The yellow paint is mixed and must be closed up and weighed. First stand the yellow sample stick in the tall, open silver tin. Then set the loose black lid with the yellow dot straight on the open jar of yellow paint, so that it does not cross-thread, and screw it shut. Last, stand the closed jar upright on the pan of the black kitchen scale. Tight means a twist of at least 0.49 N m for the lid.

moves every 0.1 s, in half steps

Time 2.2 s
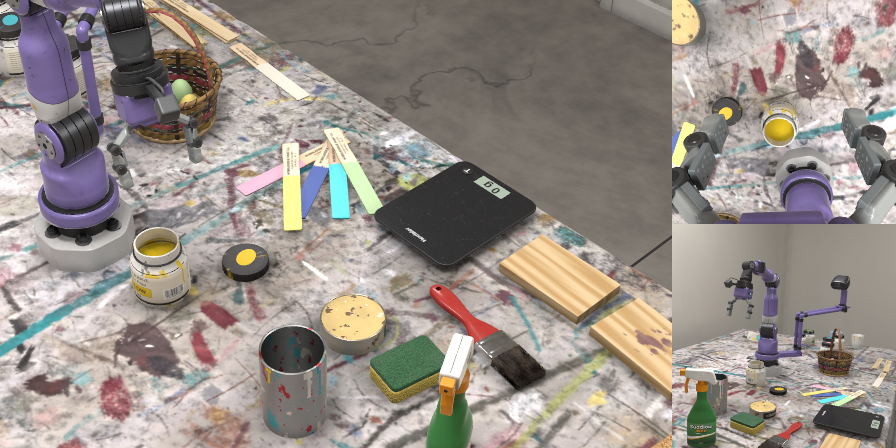C541 R449716524515596477416501446082

R500500500500500500462
R503504507499494502500
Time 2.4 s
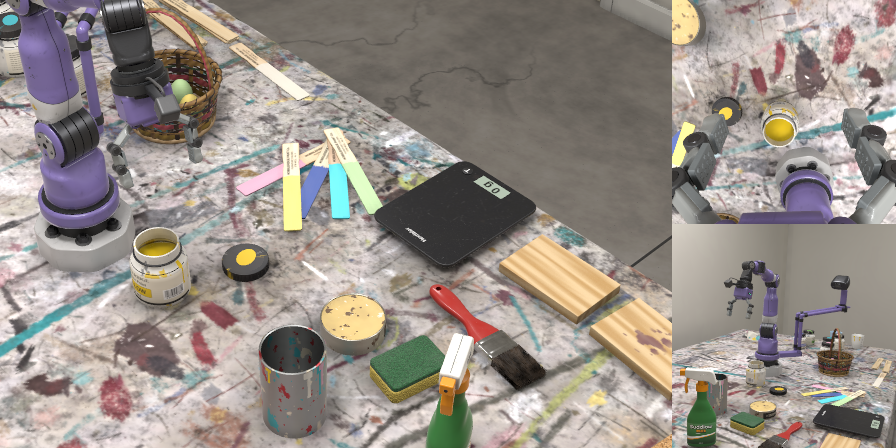C541 R449716524515596477416500445082

R508512517498482506500
R515526532496466509500
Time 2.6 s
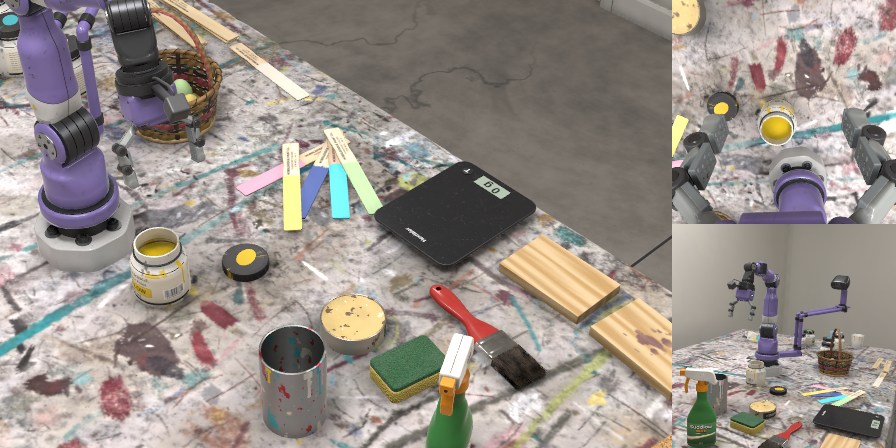C541 R451718527515596477422497438078

R524538547496448514500
R528544559497434515500
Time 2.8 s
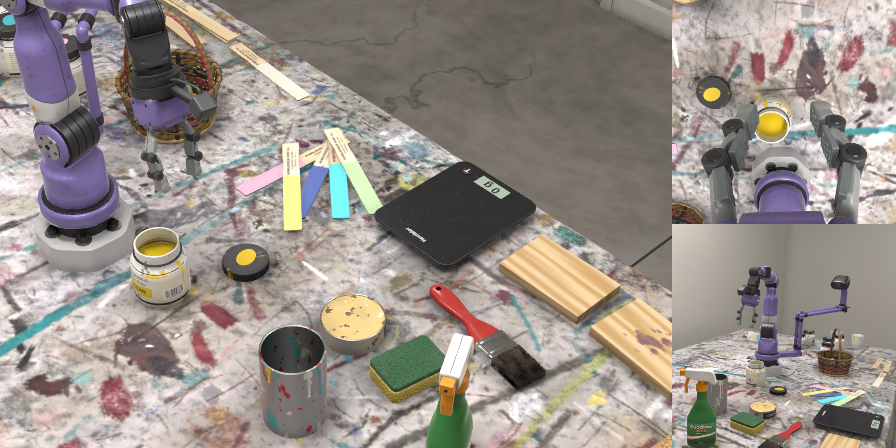C541 R454723532514597478438492422043

R532548564497428515500
R532550567498426513500
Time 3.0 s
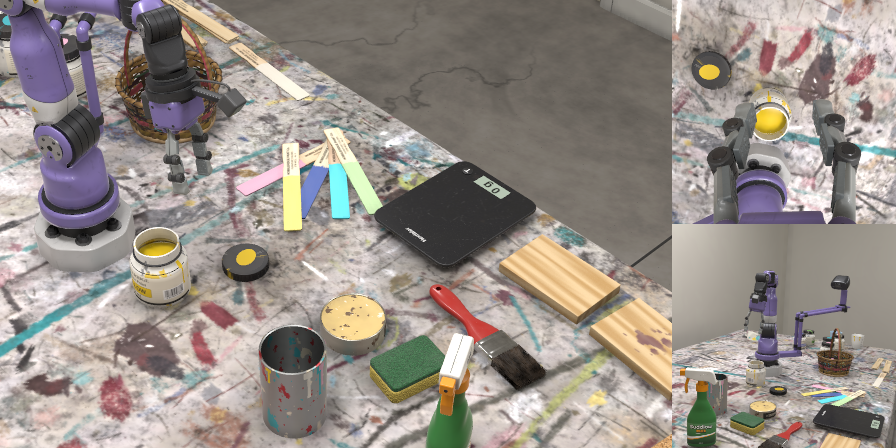C541 R457729539514597481462487408044

R531550569501426510500
R533550570503424507500
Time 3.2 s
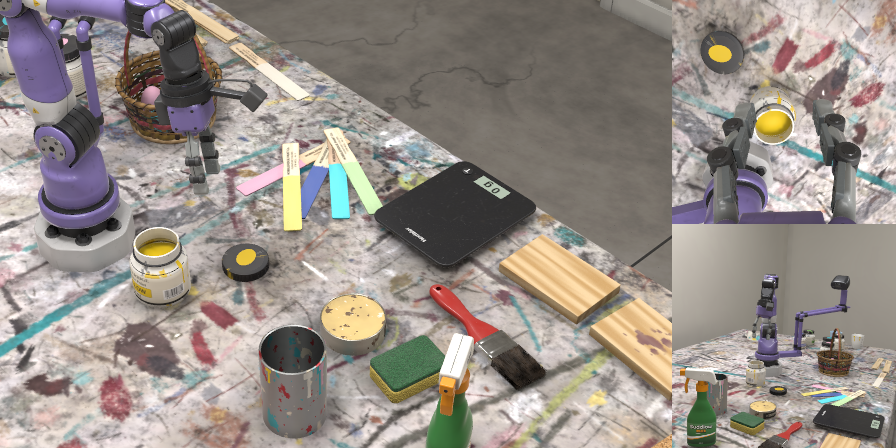C541 R461735547515598485490486402044

R533550570506424506500
R533552570509424504500
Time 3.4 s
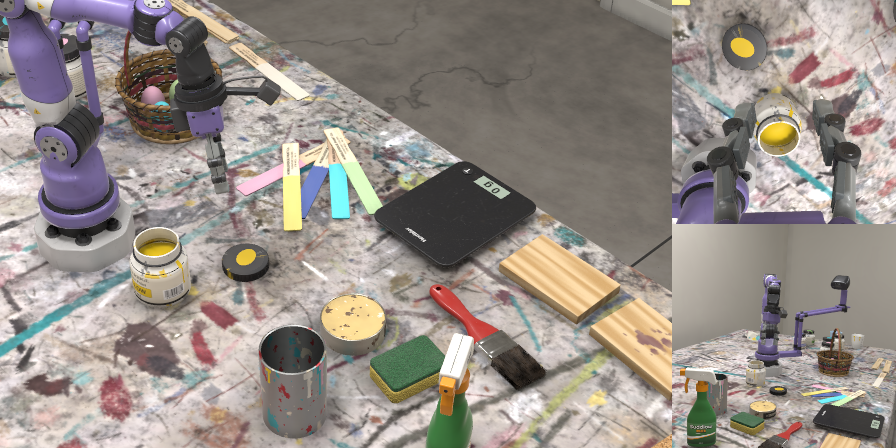C541 R464740555515598491519488403044

R535554571512424501500
R534554573514426500500
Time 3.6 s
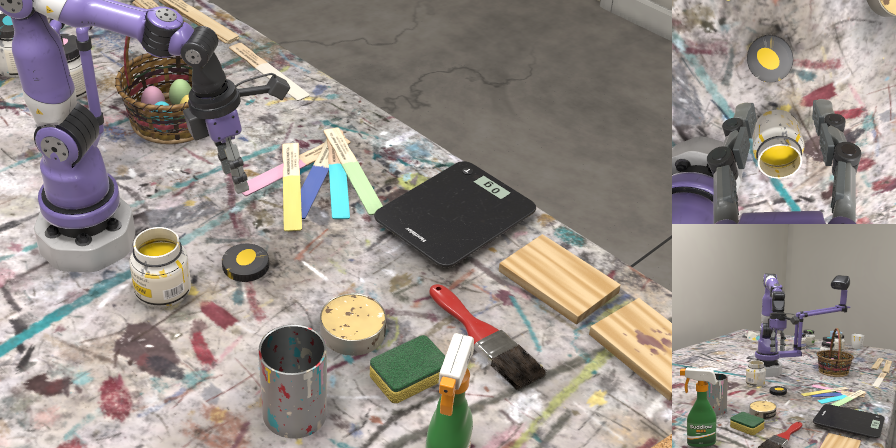C541 R468747563516599499546492412044

R534552573518426498500
R534552573522426495500
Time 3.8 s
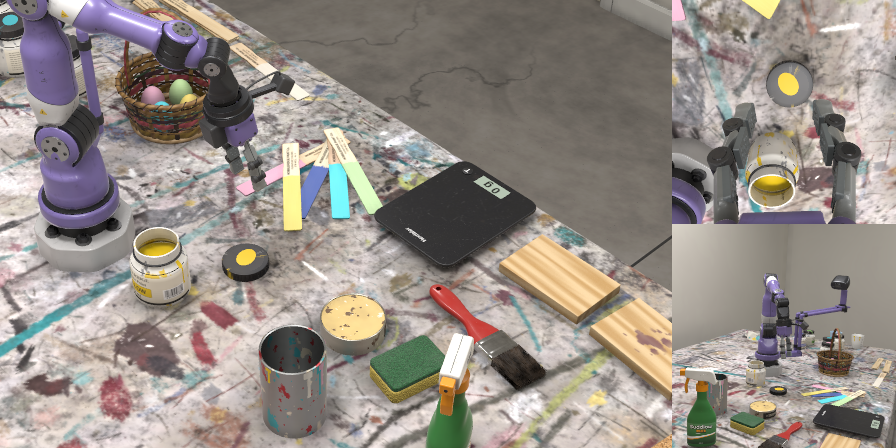C541 R472753571515598511569497428044

R535554574523428494500
R534556575527428492500
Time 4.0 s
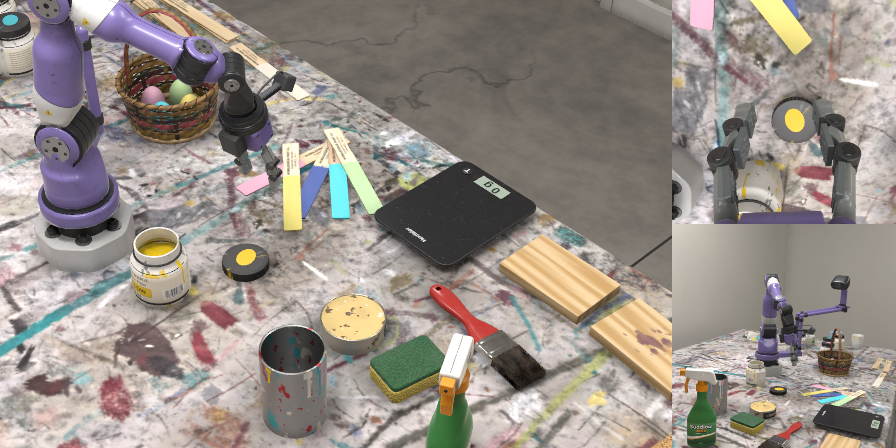C541 R476759579512597523586501449044

R534556575532430492500
R532552574534436492500
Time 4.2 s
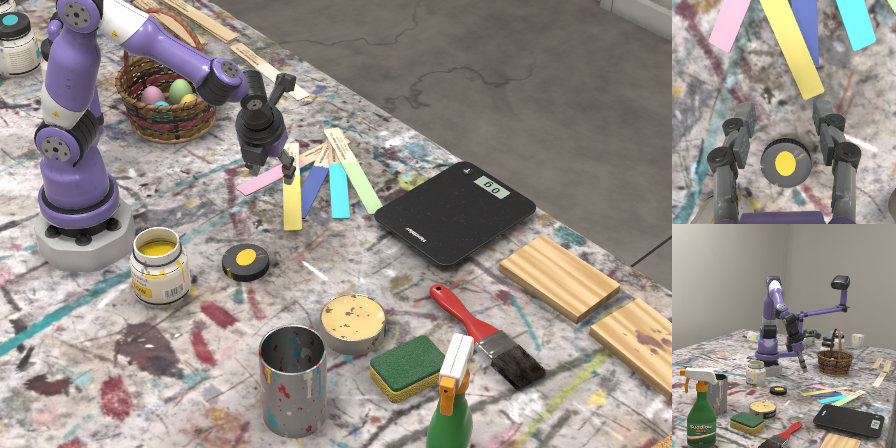C541 R479765587507593537596504474044

R532550571535440490500
R526542558530452491500
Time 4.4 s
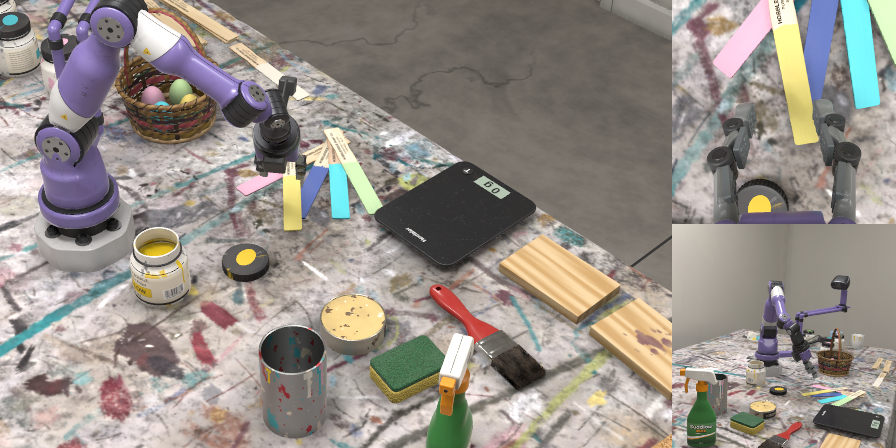C541 R482770595500587549600503495044

R518528538523468494500
R510516521514484497500
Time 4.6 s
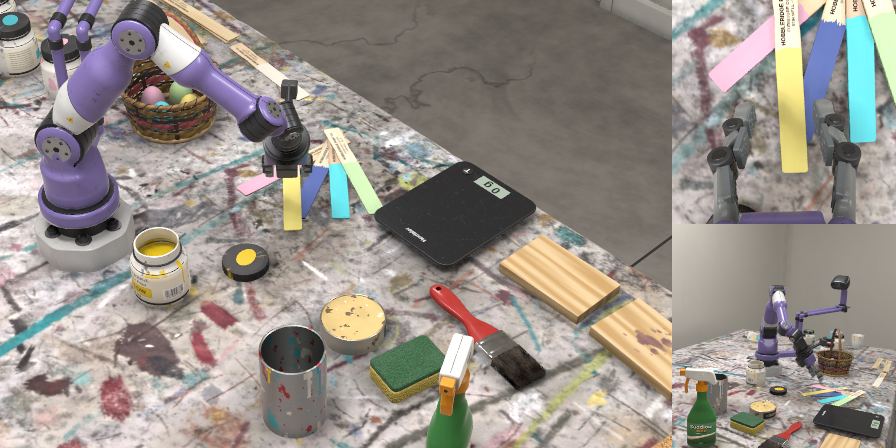C541 R484773599496584555600501506044

hold
R502500501501500498500
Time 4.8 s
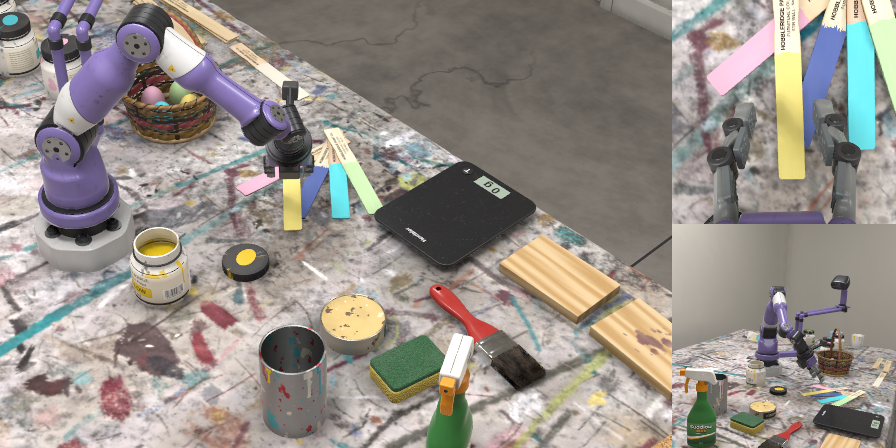C541 R484773599496583556600501506044

R501500498501500498500
R501500498
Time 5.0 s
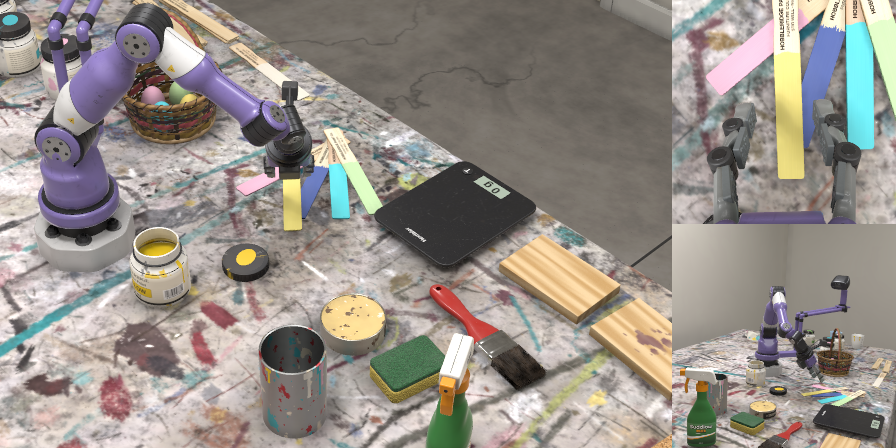C541 R484773599496583556600500507044

hold
R502506501
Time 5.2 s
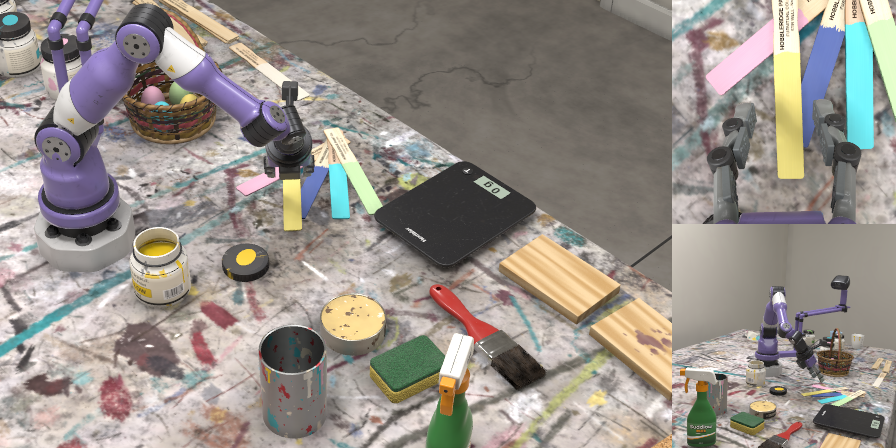C541 R484773599496583556600500507044

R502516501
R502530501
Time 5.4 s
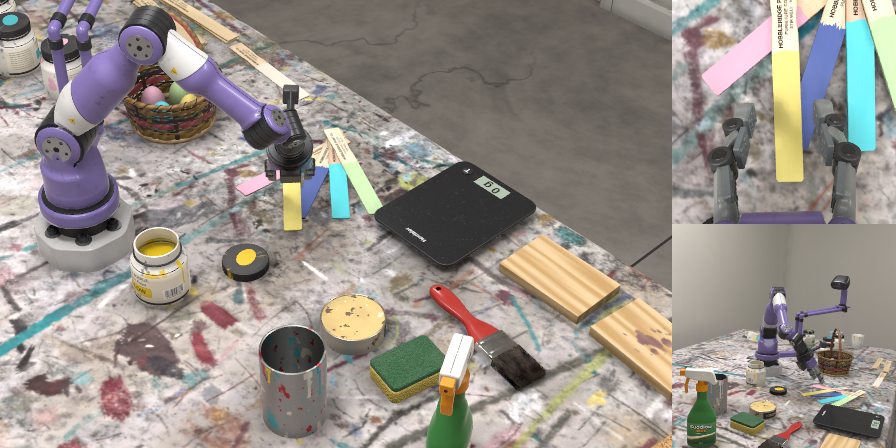C541 R485776599496583556600500506044

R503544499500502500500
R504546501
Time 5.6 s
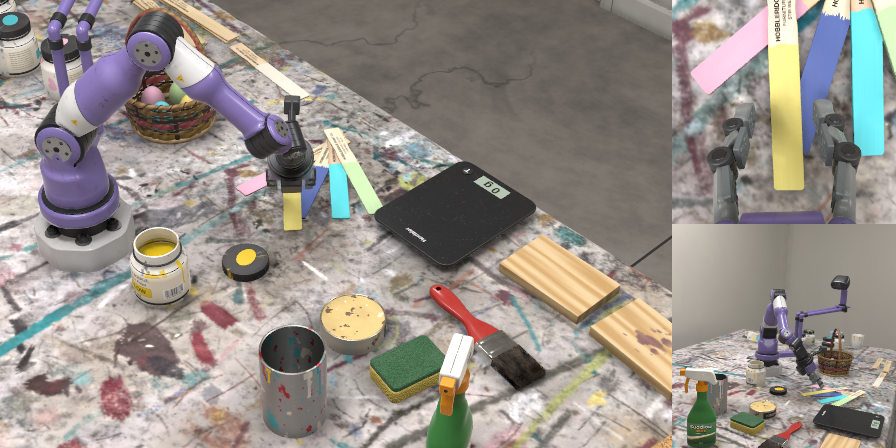C541 R485781599497583556600500506044

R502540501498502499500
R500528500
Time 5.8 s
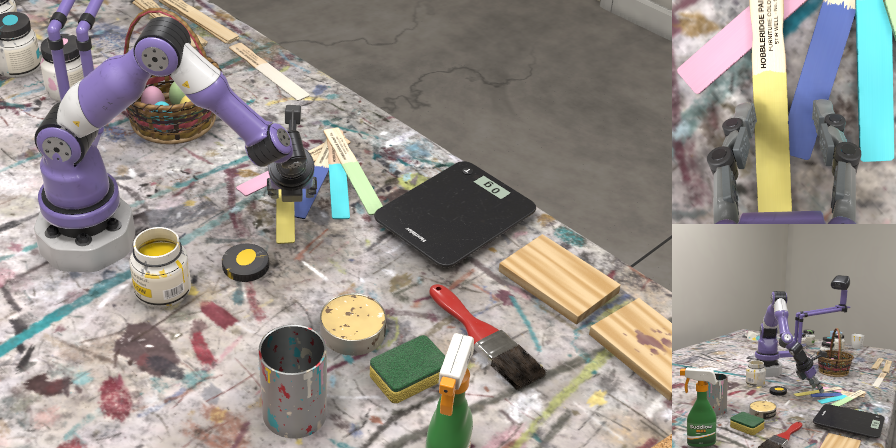C541 R485785599497583556600500505044

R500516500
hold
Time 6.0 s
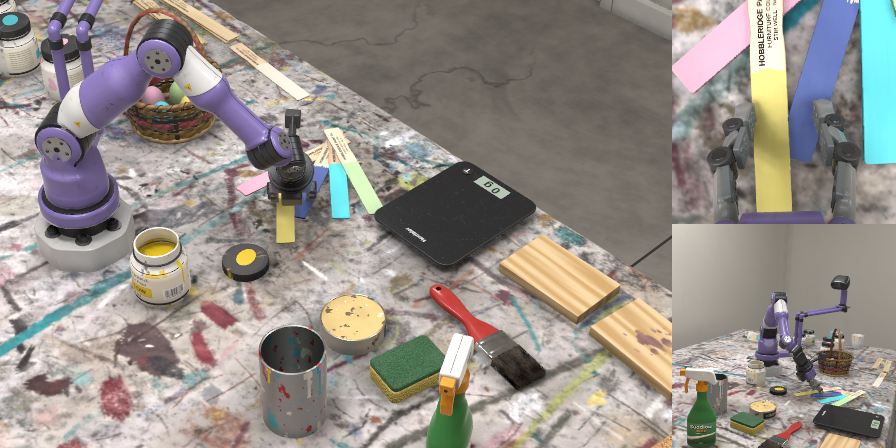C541 R485787599497583556600500505044

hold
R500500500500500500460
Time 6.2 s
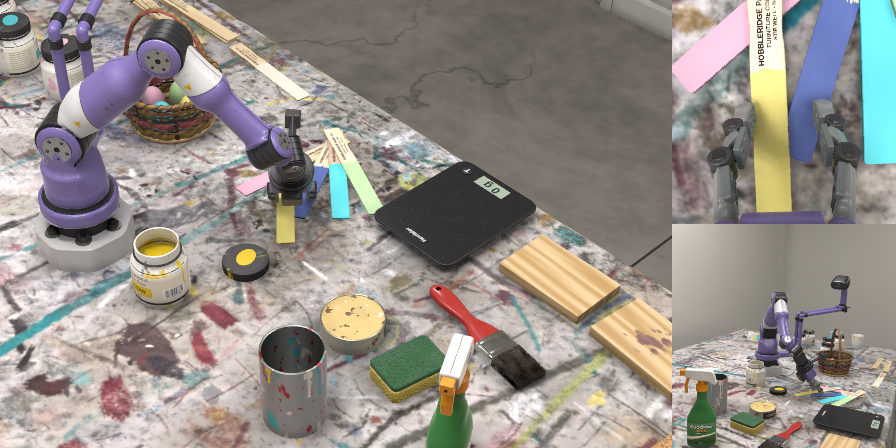C541 R485787599497583556600500505044

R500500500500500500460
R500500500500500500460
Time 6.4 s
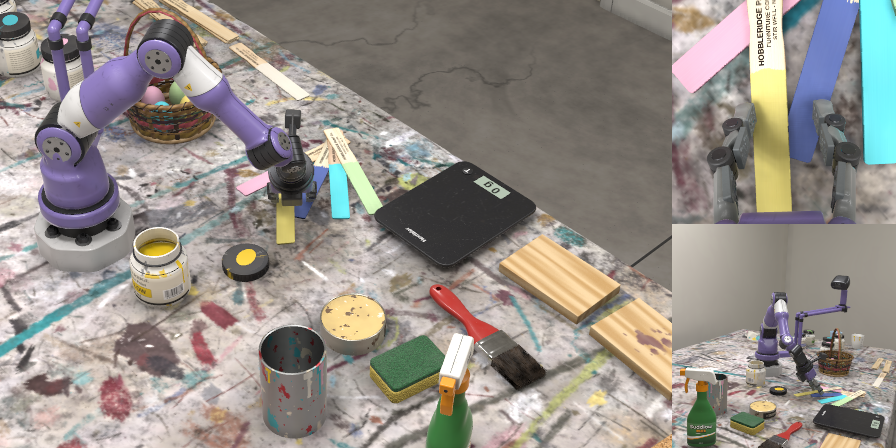C541 R485787599497583556600500505044

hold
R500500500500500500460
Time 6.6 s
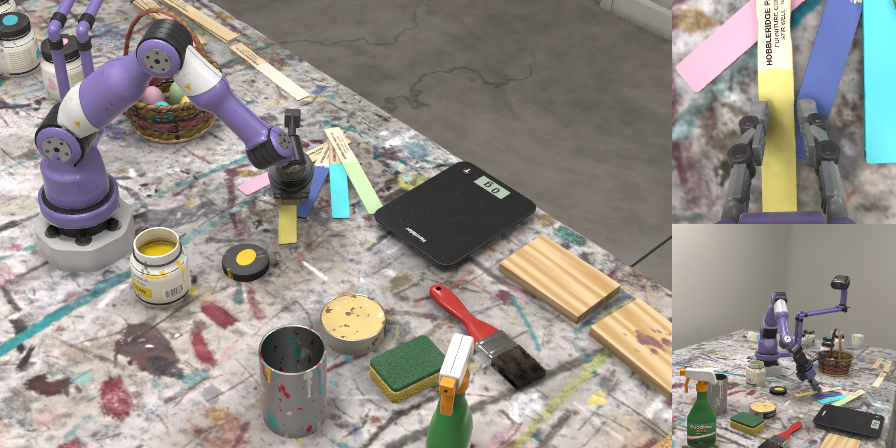C541 R485786599497583556600500505013

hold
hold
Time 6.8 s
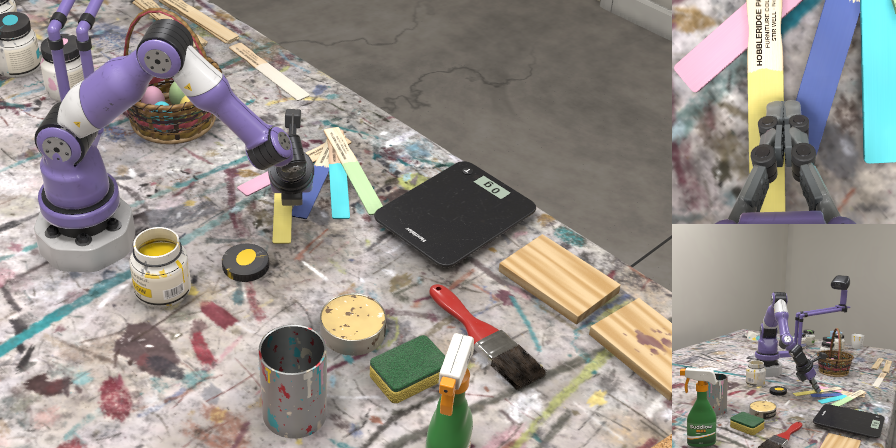C541 R485787599497583556600500505000

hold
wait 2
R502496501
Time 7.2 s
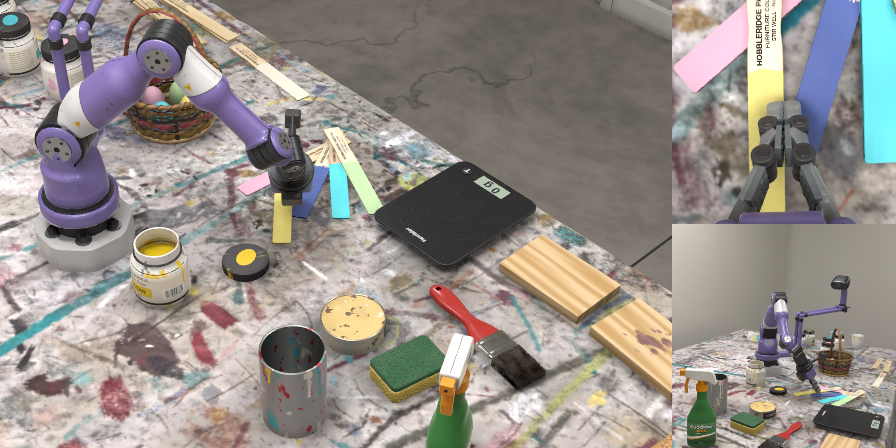C541 R485787599497583556600500505000

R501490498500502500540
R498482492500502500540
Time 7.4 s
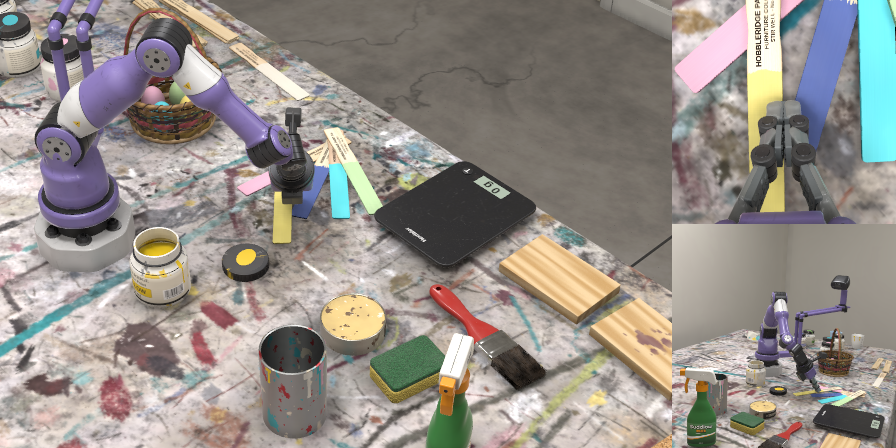C541 R485785599497583556600500505000

R496478485500500500540
R493482474500500500540
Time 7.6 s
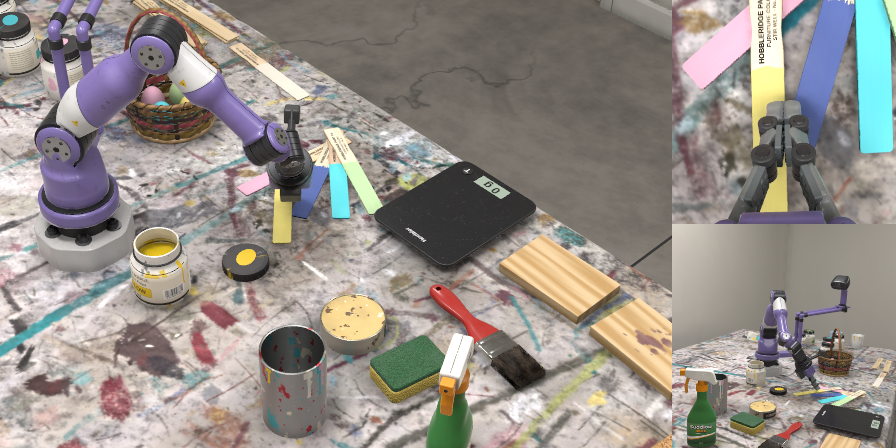C541 R485783598498583556600500504000

R490488465500502500540
R489490462500504500540
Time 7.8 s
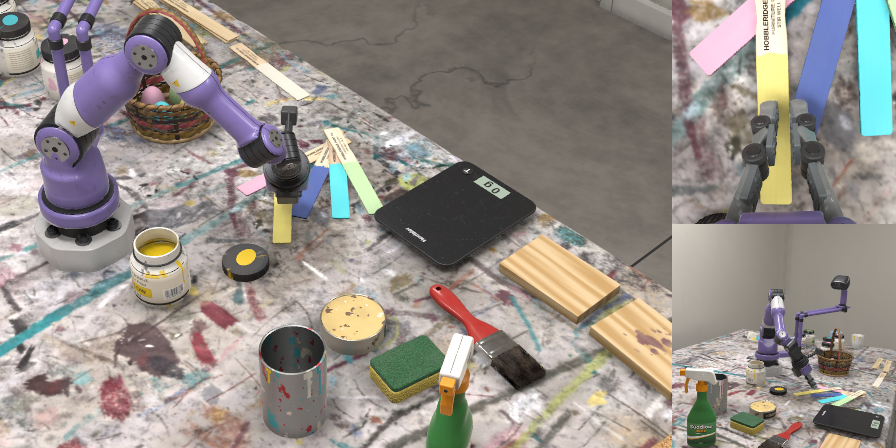C541 R484781594498583556600500504019

R488492463502502501525
R493494471
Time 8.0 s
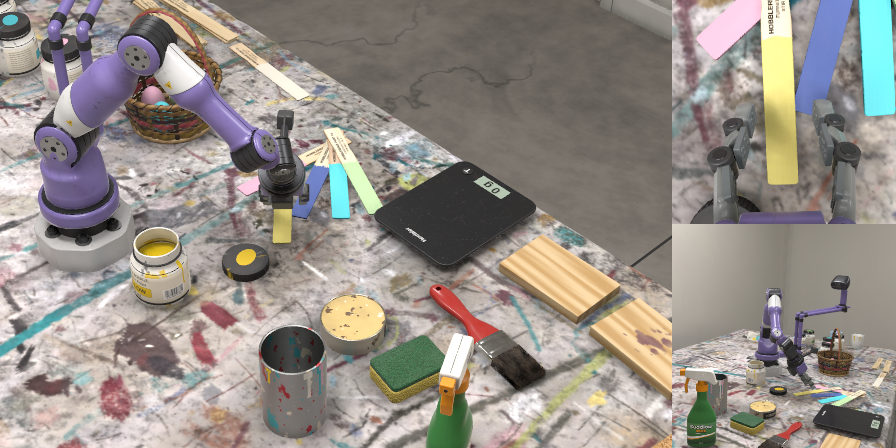C541 R482780589499583556600500503044

R495496482500502500500
R498498492
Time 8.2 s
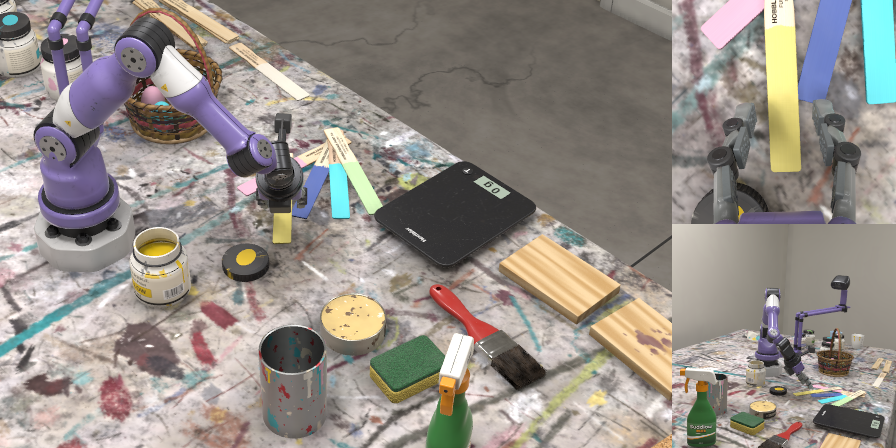C541 R482780587499583556600500502044

hold
hold
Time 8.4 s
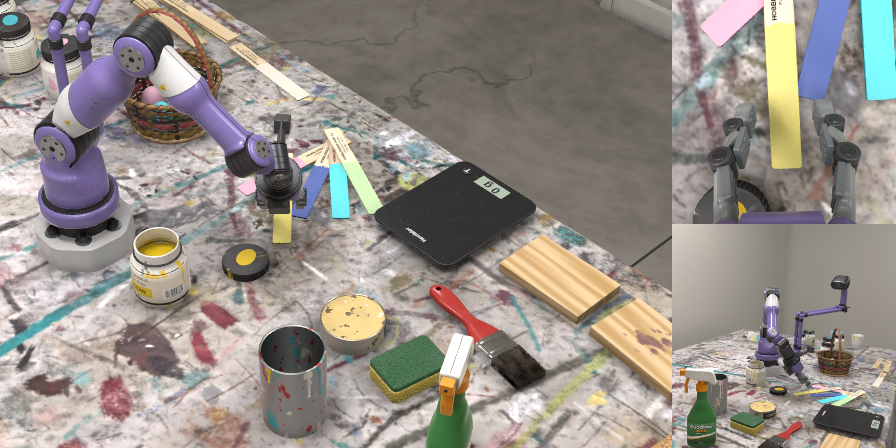C541 R482780587499583556600500502044

hold
R499510502
R499520502
